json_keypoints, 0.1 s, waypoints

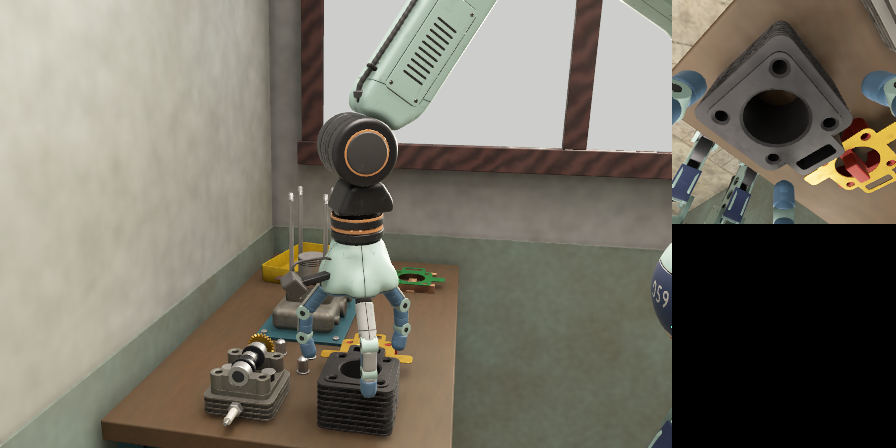R 509 120 77, -3 -3 -100, 16 -99 3, 113, tips 0 -64 147, 56 32 147, -56 32 147. Base. Camera 520 792 411, 2 -97 -25, -100 -3 1
{"arm": {"points": [512.3, 123.5, 196.7, 498.2, 185.0, 74.9, 519.7, 54.1, 78.6], "thumb": [0.0, -64.4, 147.0], "index": [55.6, 32.2, 146.8], "middle": [-55.8, 32.2, 146.7]}, "base": [0.0, 0.0, 0.000]}

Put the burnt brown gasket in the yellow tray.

{"arm": {"points": [512.4, 123.2, 199.3, 498.2, 184.6, 77.7, 519.5, 54.5, 81.1], "thumb": [0.0, -65.1, 147.0], "index": [55.2, 31.9, 146.8], "middle": [-55.4, 32.1, 146.8]}, "base": [0.2, -0.1, 0.000]}
